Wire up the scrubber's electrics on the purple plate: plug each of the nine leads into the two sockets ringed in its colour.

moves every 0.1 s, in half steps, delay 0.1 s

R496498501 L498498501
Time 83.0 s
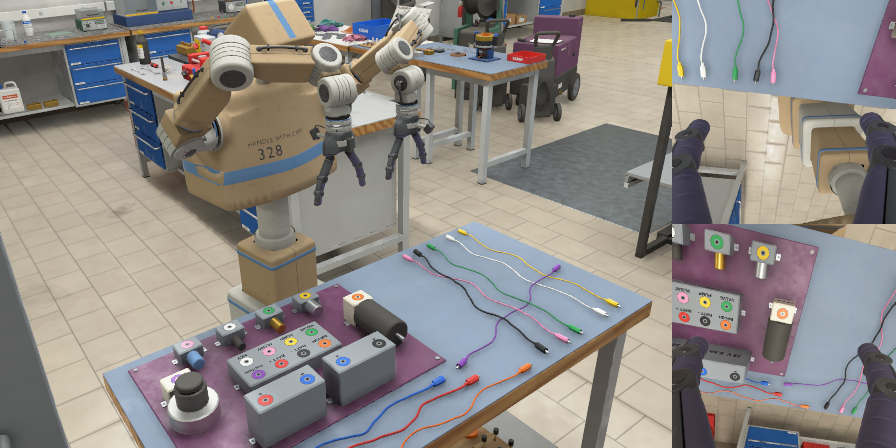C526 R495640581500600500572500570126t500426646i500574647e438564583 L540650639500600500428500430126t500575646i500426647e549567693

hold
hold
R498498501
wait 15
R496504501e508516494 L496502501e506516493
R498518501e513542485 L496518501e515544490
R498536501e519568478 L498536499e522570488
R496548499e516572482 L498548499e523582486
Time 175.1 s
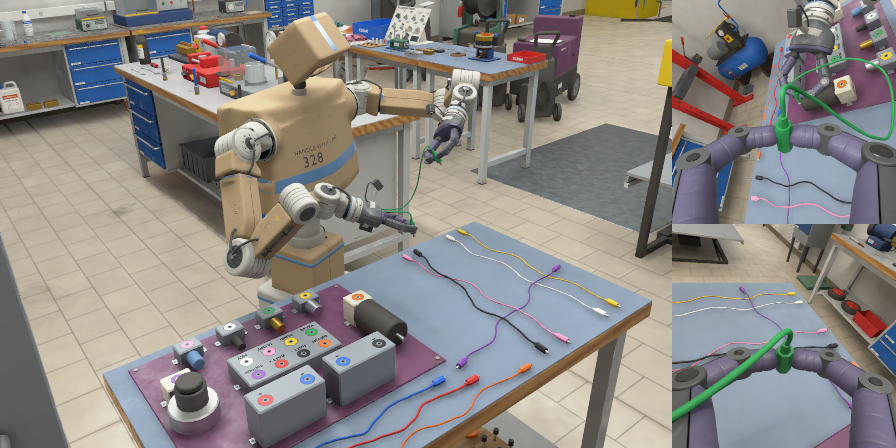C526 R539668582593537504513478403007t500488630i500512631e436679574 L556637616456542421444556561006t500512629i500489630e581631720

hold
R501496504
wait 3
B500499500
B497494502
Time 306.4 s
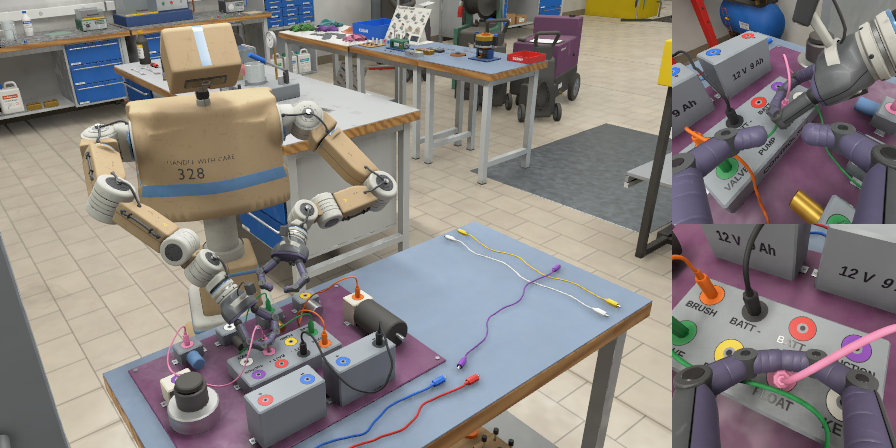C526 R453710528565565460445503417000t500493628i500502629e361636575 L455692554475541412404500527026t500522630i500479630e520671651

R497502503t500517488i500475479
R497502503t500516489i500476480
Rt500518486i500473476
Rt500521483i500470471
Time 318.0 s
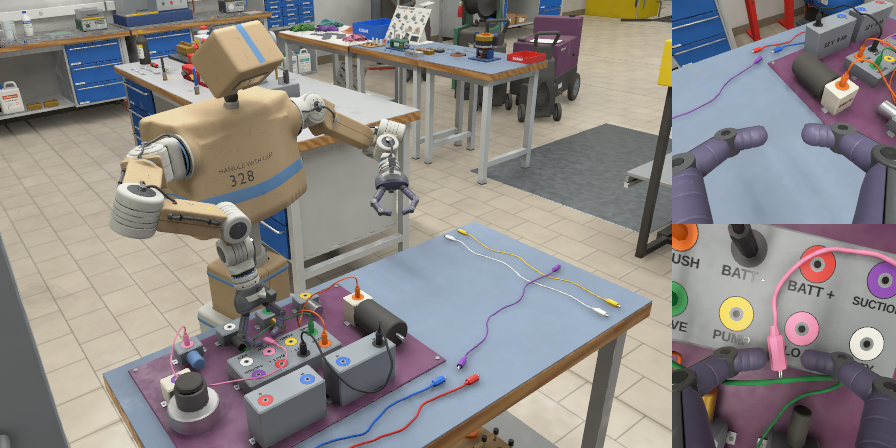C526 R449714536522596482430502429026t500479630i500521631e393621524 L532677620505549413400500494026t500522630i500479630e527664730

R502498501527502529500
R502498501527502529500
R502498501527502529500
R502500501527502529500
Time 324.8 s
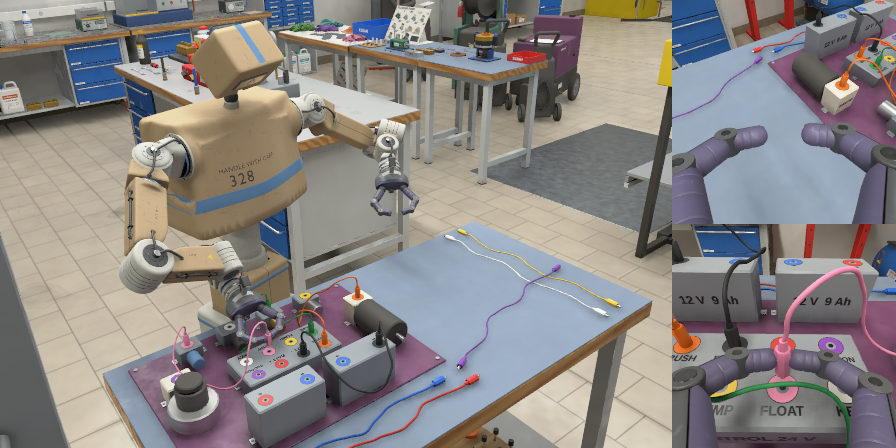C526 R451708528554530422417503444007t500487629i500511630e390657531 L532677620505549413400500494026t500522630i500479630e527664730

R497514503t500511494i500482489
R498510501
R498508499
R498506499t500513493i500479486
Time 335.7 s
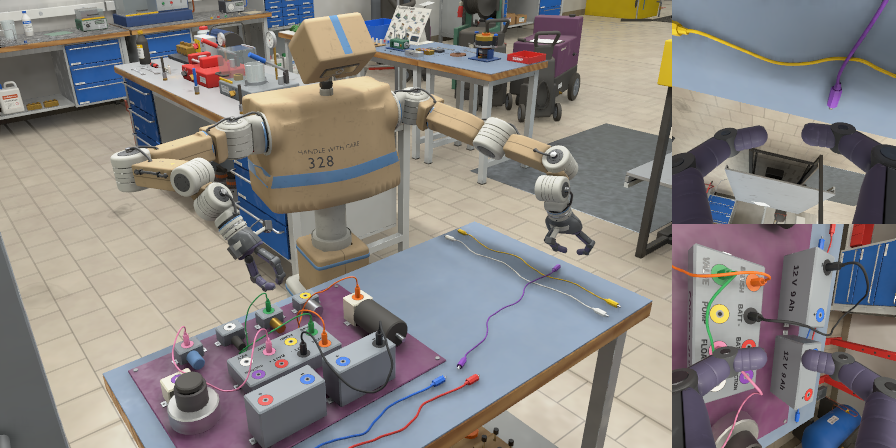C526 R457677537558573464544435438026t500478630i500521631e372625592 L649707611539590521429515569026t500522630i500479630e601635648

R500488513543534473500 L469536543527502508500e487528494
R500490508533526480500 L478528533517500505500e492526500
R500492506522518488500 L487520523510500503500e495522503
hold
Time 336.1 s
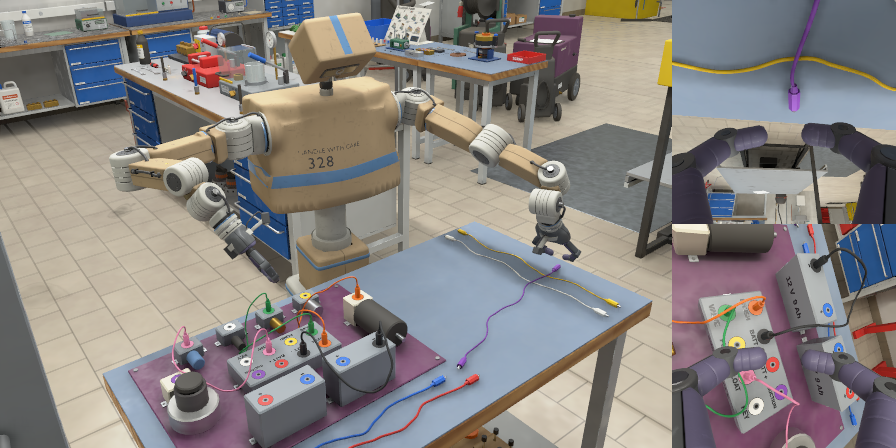C526 R458675538563572471518451415026t500478630i500521631e371625594 L644714618536587534430501571026t500522630i500479630e598640647

R501496504503502497500
L499496504500500500500
hold
hold
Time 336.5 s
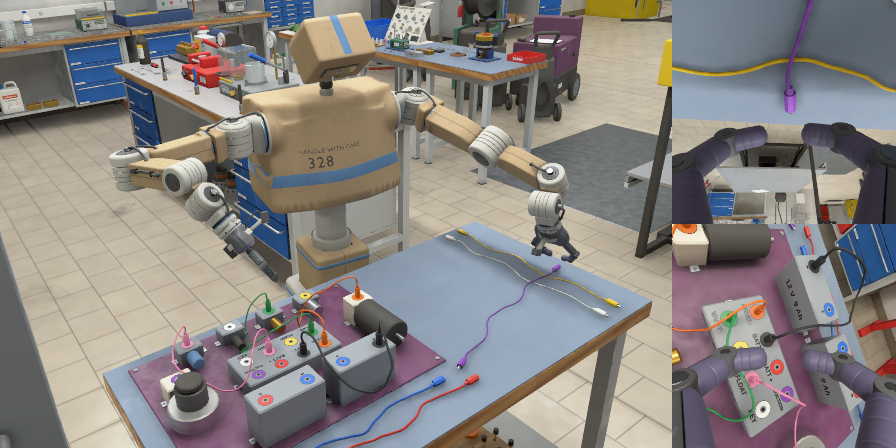C526 R458675539564572472515453413026t500478630i500521631e371625594 L643715619536586535430500571026t500522630i500479630e598641648

hold
hold
L500498506
R501496504
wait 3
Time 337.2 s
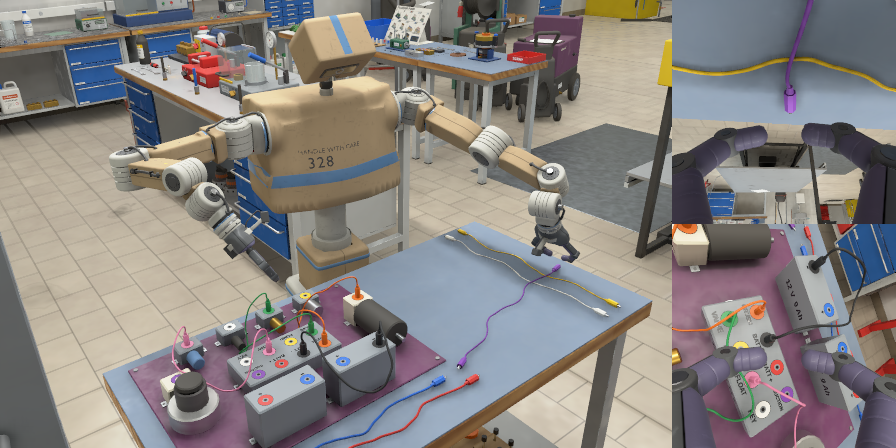C526 R458675539564572472515453413026t500478630i500521631e371625594 L644715619536586535430500571026t500522630i500479630e598641648

L503506511
L506516521e509520513
L509530526500498500500e510536522
L509540526
L506542521498498499500
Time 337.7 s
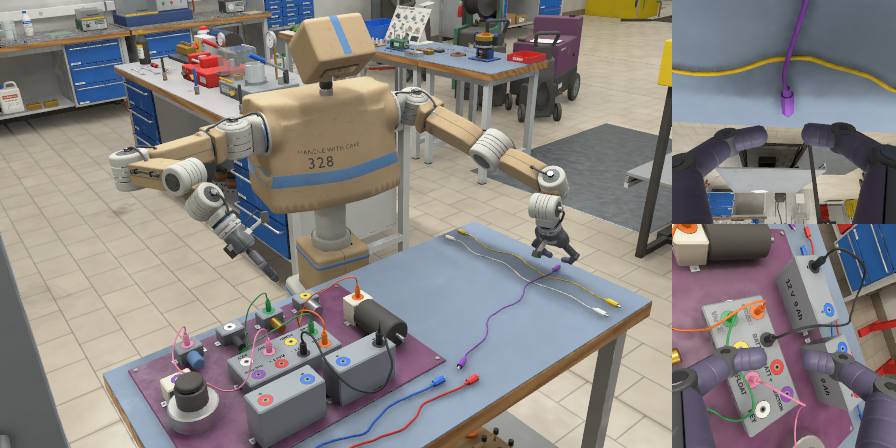C526 R458675539564572472515453413026t500478630i500521631e371625594 L645718622535586536429500571026t500522630i500479630e600645650

L504540514498498499500
L502528509
L498516506
L499506504
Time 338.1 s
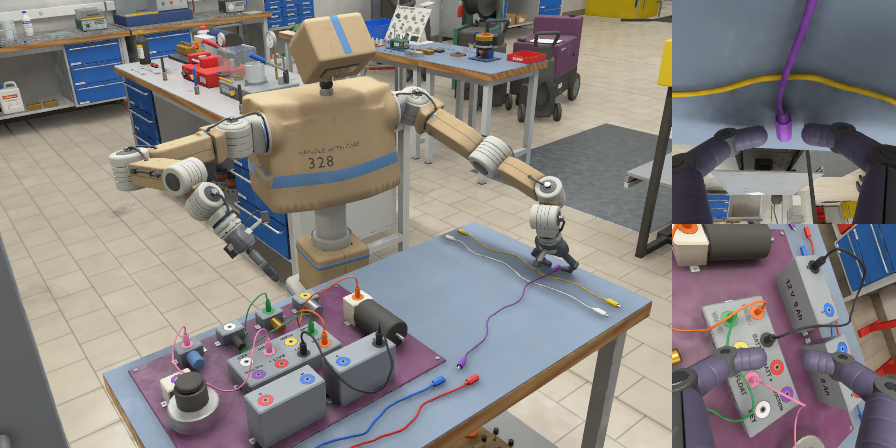C526 R458675539564572472515453413026t500478630i500521631e371625594 L646727624535587536428500569026t500522630i500479630e600650653

hold
Li500499501
L499500504
Lt500496501i500504501
hold
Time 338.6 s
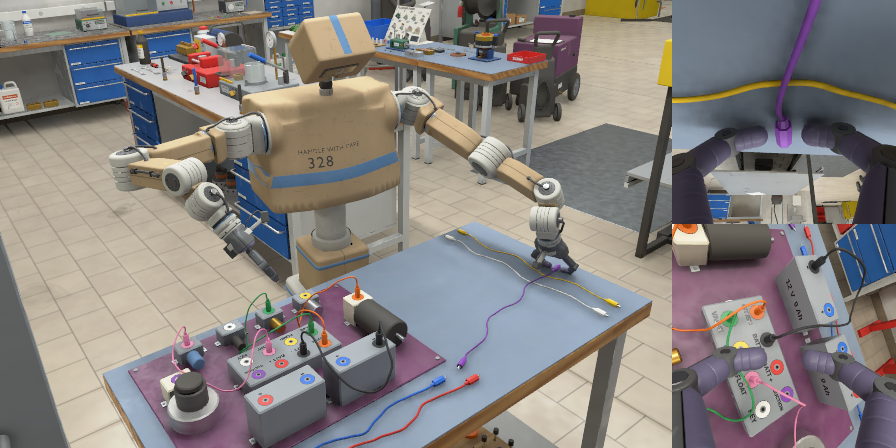C526 R458675539564572472515453413026t500478630i500521631e371625594 L646727624535587536428500570025t500522630i500480630e600651653

Lt500496500i500505500
Lt500497500i500505500
Li500505500
Lt500498501
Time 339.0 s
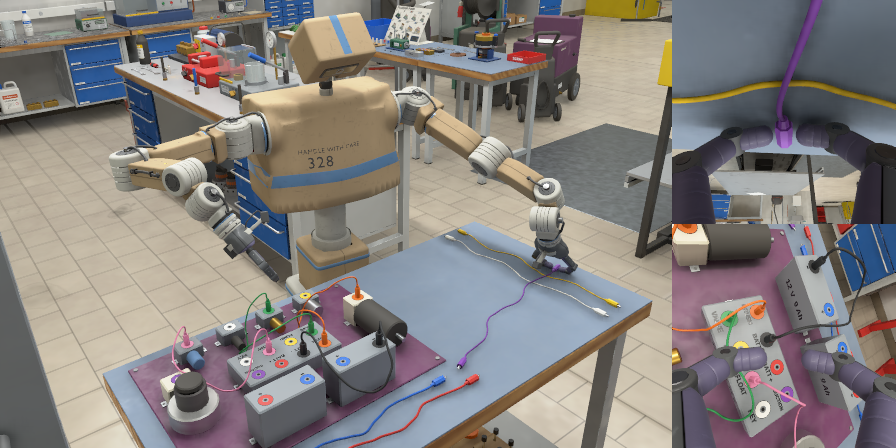C526 R458675539564572472515453413026t500478630i500521631e371625594 L646728624535587536428500570016t500517629i500484630e600651653

Lt500497501i500504501
Lt500497501i500504501
Lt500497499i500506497
Lt500489492i500520486
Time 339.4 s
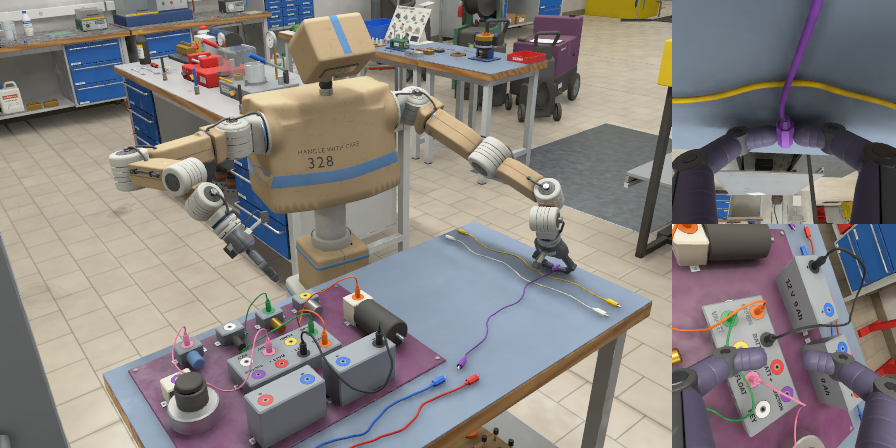C526 R458675539564572472515453413026t500478630i500521631e371625594 L646727624535587536428500570010t500515630i500488631e600651653

Lt500480484i500530473
Lt500479483i500532470
L497496503500502500500t500477483i500533470
R507498506 L498488493498506501500
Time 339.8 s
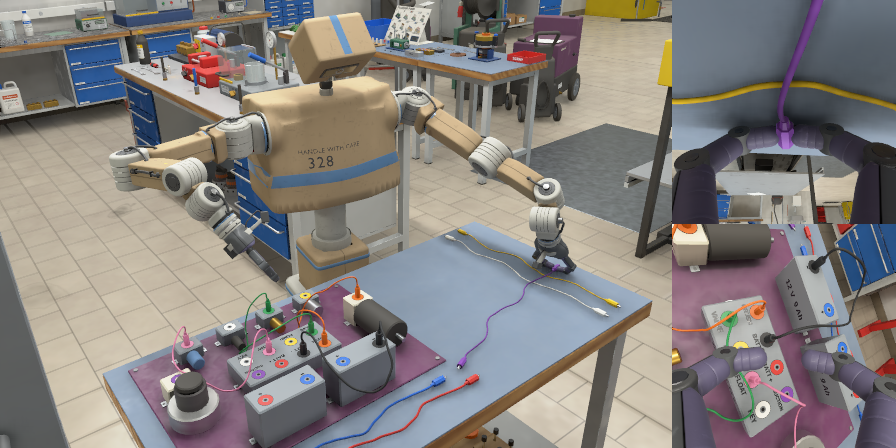C526 R458675539564572472515453413026t500478630i500521631e371625594 L646728624535587536428500570008t500513629i500489630e600651653

R514500510500498500500 L497474480498514501500t500479485i500533472
R522502519502496499500 L503454461499536502500t500482487i500530476
R530504525503496497500 L507442448501556502500t500485490i500526481
R535506529504496495500 L511436441505570504500t500489493i500521486
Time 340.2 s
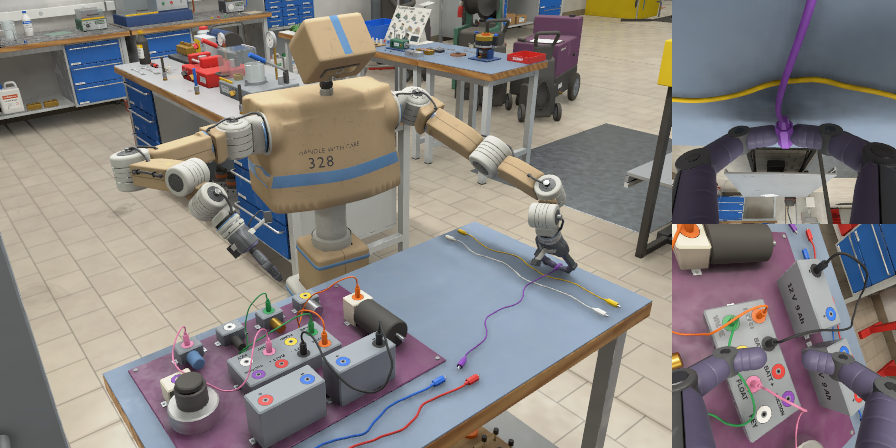C526 R460675540564572473516453413026t500478630i500521631e371625593 L646723620538587530437500578007t500513629i500489631e600649653

R537506530504496495500 L513440441510574503500t500486491i500524483
R537506530504496495500 L512442443513578500500t500484489i500527479
R537506530504494495500 L509446446513578500500t500482486i500529475
R537506532504494495500 L504450451513576498500t500479484i500532471
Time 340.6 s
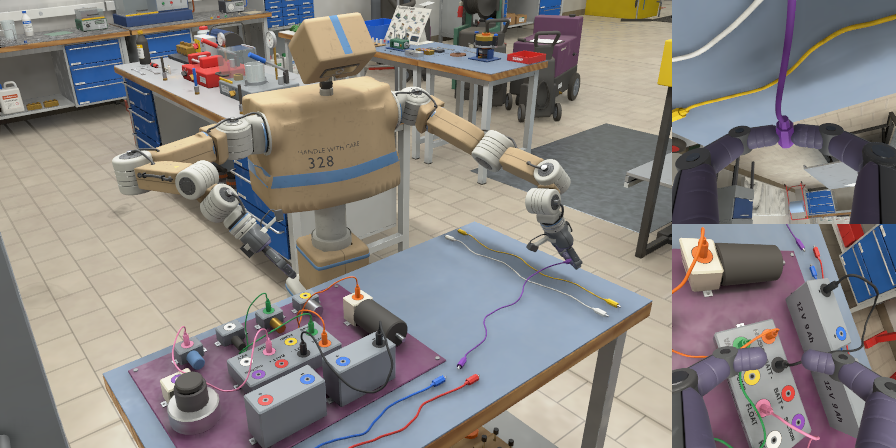C526 R468677546567570477517455412026t500478630i500521631e373627591 L650711606548587513484494599007t500513629i500489631e602645652

R539506532504496495500 L500450450516580496500t500478482i500534467
R537506530504496495500 L495450453516578494500i500534468
R539506530504496493500e517502484 L491450454514580494500
R537506530504498493500e517506486 L484450456514580494500
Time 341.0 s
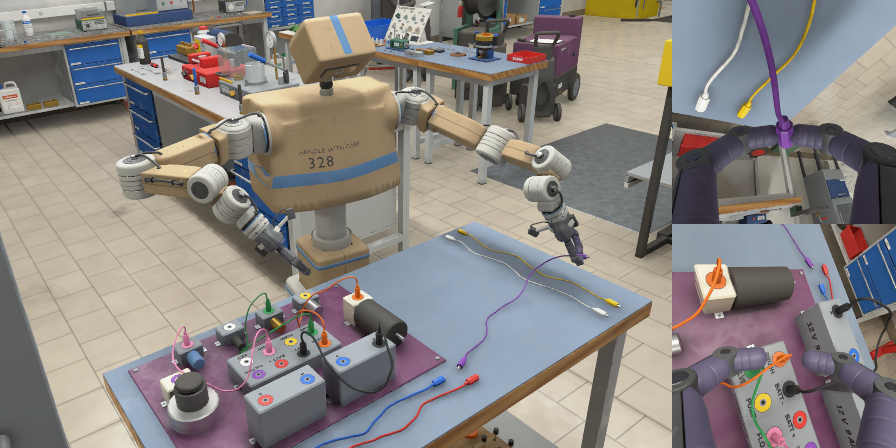C526 R475679552570568481518457412026t500478630i500521631e376628589 L650702595552585494537483591007t500513629i500489631e605642654

R539506530504498493500e519510485 L479450458515580492500
R538508528506498493500e522512483 L473448463513578491500
R538508528506498493500 L468448468511576491500
R536506527506500493500 L464444473512576489500
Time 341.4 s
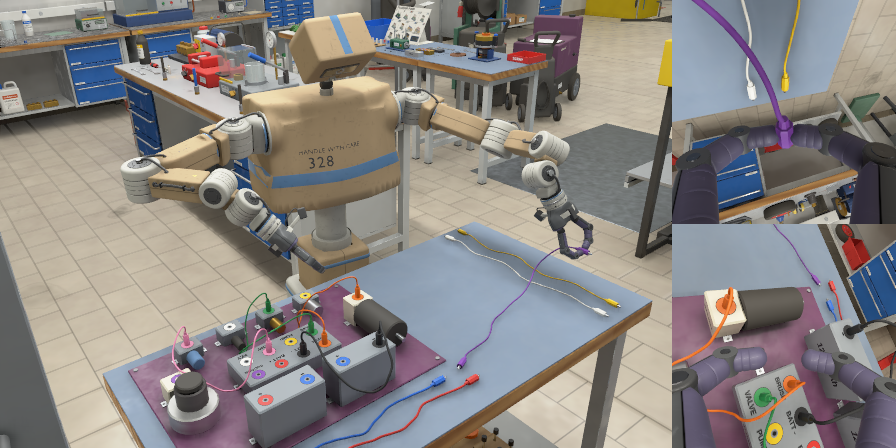C526 R483681557574566485518459410026t500478630i500521631e379630586 L646692585548584474579472555007t500513629i500489631e608638657

R538508528506500493500 L457442477512578487500
R538508526507500492500 L453438482510578486500
R538508526507500492500 L450438487508576486500e519462520
R536508525506500493500 L448436493507576483500e522446525
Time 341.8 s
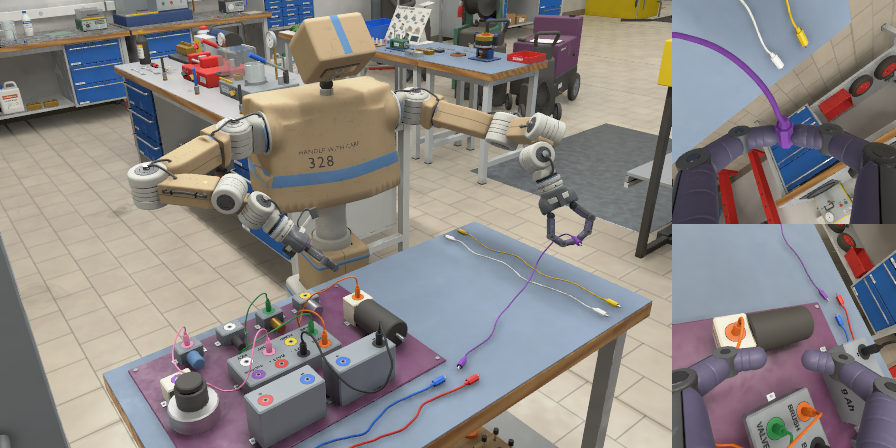C526 R491683563577563488516463409026t500478630i500521631e383633583 L637681579536583457592461504007t500513629i500489631e612633660

R536508527506500493500 L444434500508576479500e520440525
R538508528506502493500 L443434504507576477500e514438525
R538508526509502492500 L441434508505574474500e511434526
R536510525509502492500 L442436512505572474500e506436523
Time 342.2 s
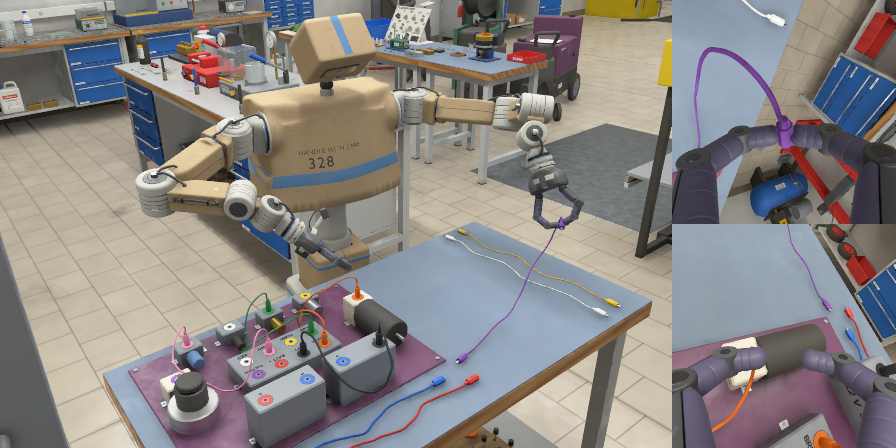C526 R499685568580560490514467407026t500478630i500521631e388636581 L626668577522581446574450455007t500513629i500489631e616622666

R536510525509502492500 L440436514504572472500e502438521
R534510527508504494500 L439438516503572470500e500442523
R536512527508504494500 L438440519501572467500e497444524
R536512527508504494500 L439442524501570467500e496452522
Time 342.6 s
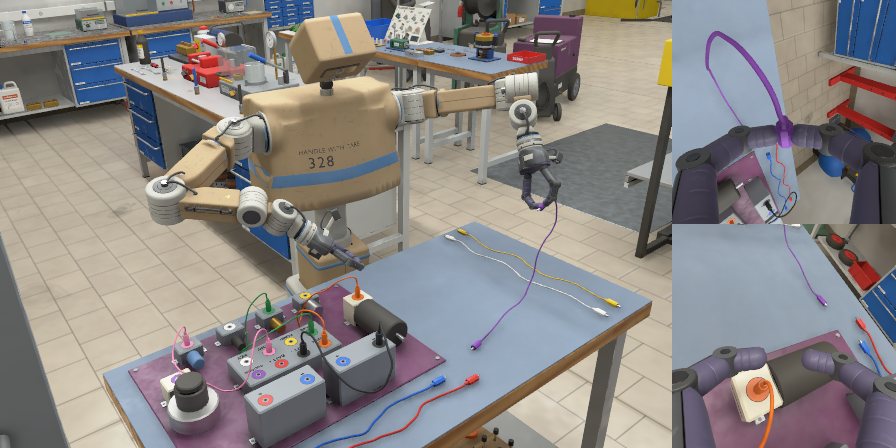C526 R507688572582556493511472405026t500478630i500521631e394641579 L614656579510580440531441426007t500513629i500489631e617609672

R534512527508504494500 L438442526500568465500e494452521
R532512526508504494500 L438444528498568464500e492458519
R533514529510506495500 L435442531498568464500
R533514529510506495500 L434442535496568463500e489462518
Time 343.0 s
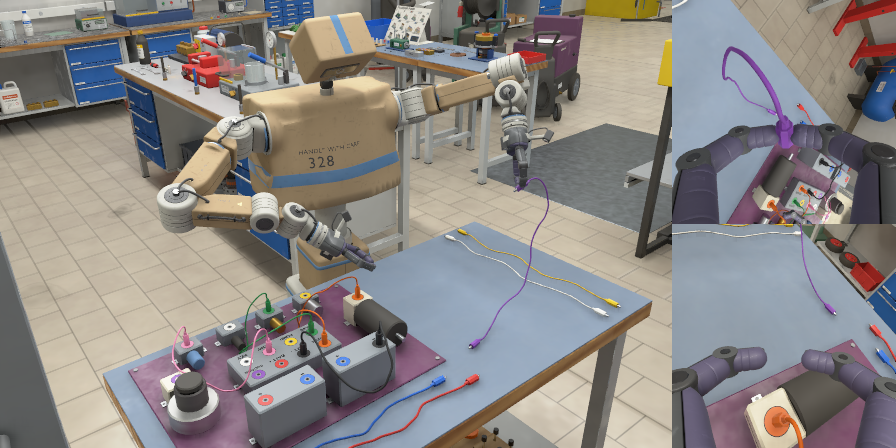C526 R514690578584553494507477403026t500478630i500521631e399646578 L601644584500578438478439424007t500513629i500489631e616600678

R531514528509506496500 L434442535496568463500e486456519
R529518527509506496500 L432440539494568463500t500478483i500534467e484456518
R529518527509506496500 L432440540494566463500
R529520527509508496500 L429438544492564462500
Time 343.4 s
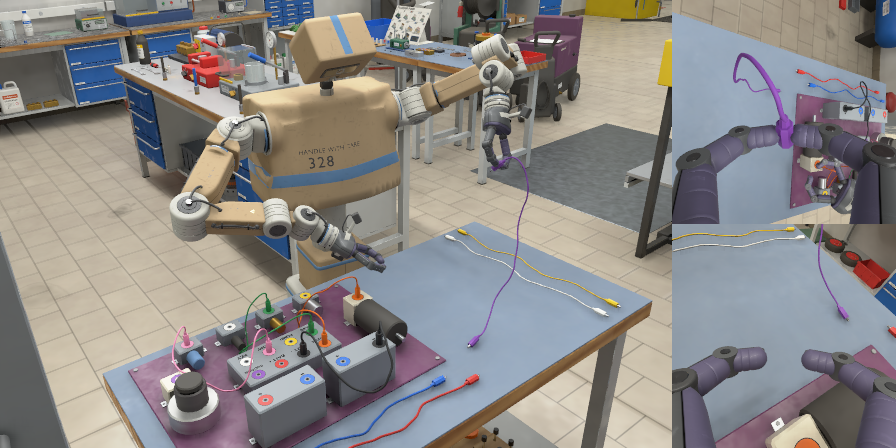C526 R521694583585552494502484401026t500478630i500521631e406651577 L587633591491578438431450447007t500513629i500489631e614591682

R528520527511508497500 L429436544492562462500e478458519
R527522529511508497500 L428434546490562464500e474452526
R527520529511508499500 L430436548488562461500e476456526
R525522528511508499500 L435442550487558461500e477464522
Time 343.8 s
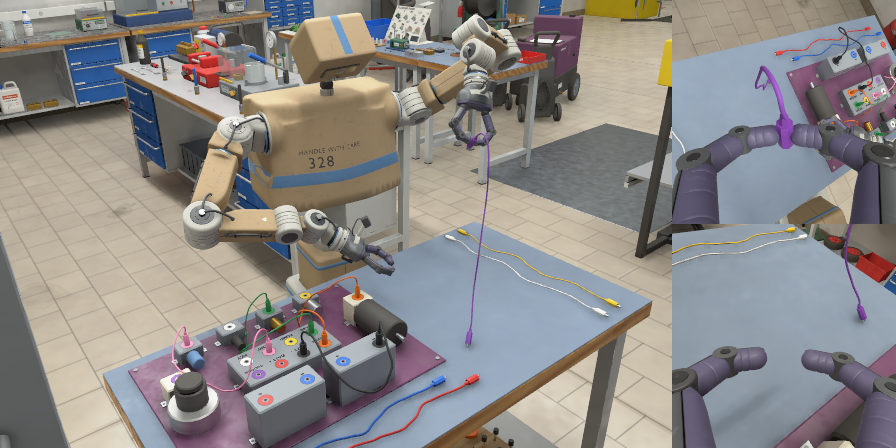C526 R527699588586550493497492400026t500478630i500521631e412658579 L573621599485578439405471487007t500513630i500489631e610583687

R520520523511508499500 L446450542487550465500e480472517
R514514517 L460464530491538474500e484480512
R509506511504504499500 L473476519493526481500t500481486i500531472
R505502506 L487490509t500484489i500528477
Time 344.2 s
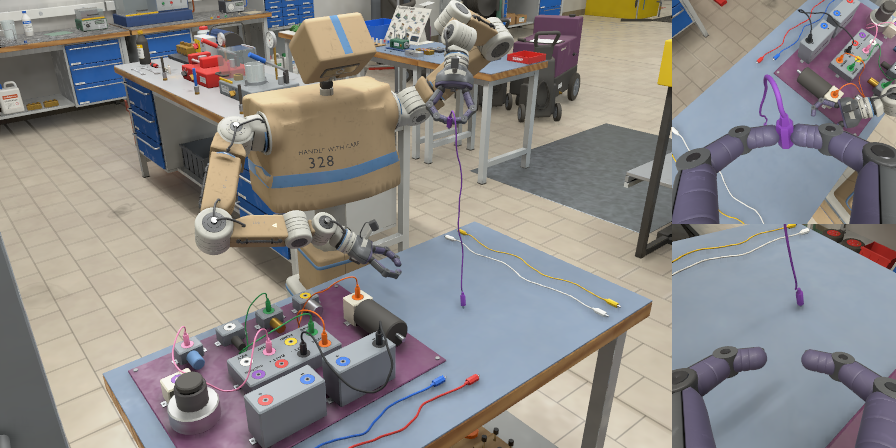C526 R532703593586550492492499400026t500478630i500521631e417663581 L562611608482576438403496523007t500513630i500489631e605576692

L494494505499504498500t500487492i500523482
Lt500490494i500519486
hold
hold
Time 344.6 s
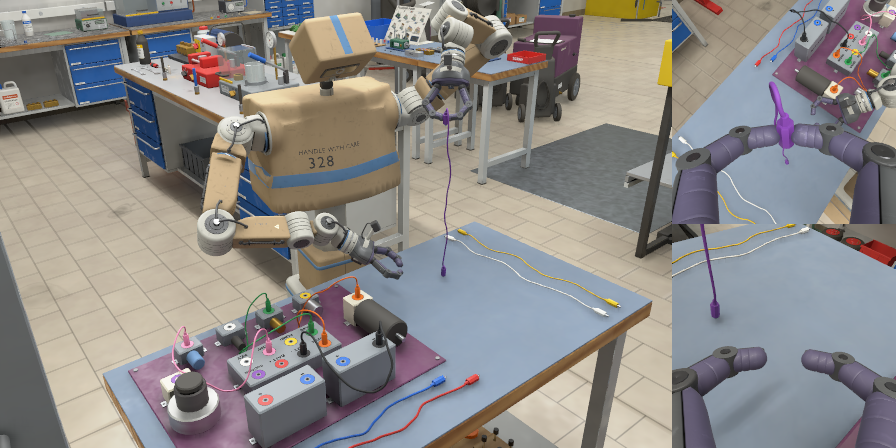C526 R533704593586550492491500400026t500478630i500521631e418664581 L560610609482576438404500529007t500513630i500490631e605575692

hold
R496498501 L498498501
L496498499
hold
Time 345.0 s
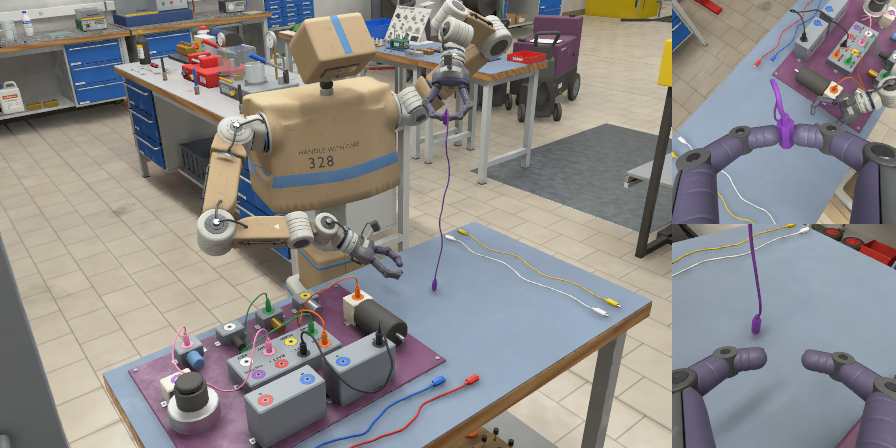C526 R533704593586550492491500400026t500478630i500521631e418664581 L560610609481576438404500529007t500514630i500490630e605576692

hold
hold
hold
hold
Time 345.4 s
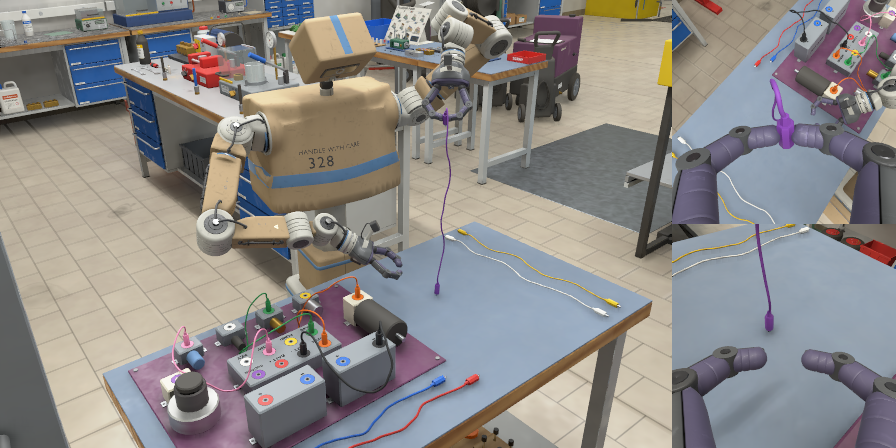C526 R532704593586550492491500400026t500478630i500521631e417664581 L560610608481576438404500529007t500514630i500490630e605575692

hold
hold
hold
hold
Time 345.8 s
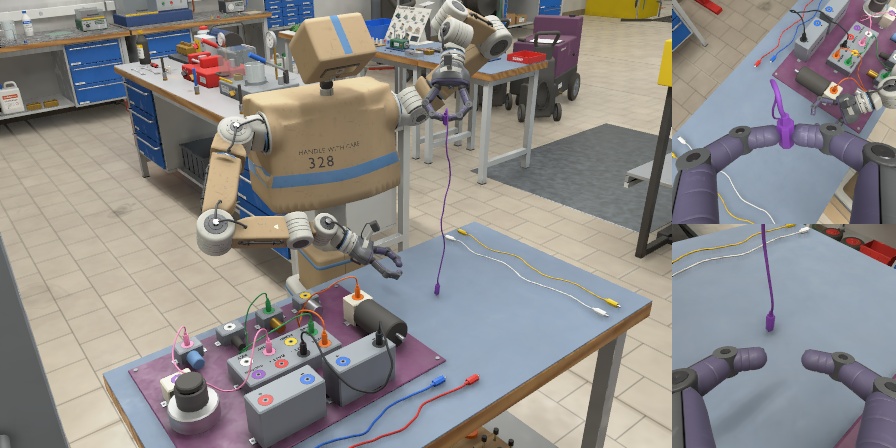C526 R533704593586550492491500400026t500478630i500521631e417664581 L560610608481576438404500529007t500514630i500490630e605575692

hold
hold
hold
hold
